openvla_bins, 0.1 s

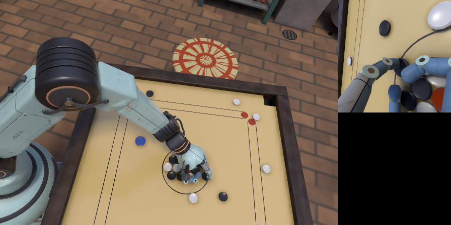R 134 221 790, 59 71 39, -59 5 81, 10, tips 0 1 146, 17 9 109, -16 10 108. Base. Camera 800, 8 -49 -87

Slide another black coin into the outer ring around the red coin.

124 129 126 129 129 129 20 128 128 128 128 128 128 128 128 128 128 128 128
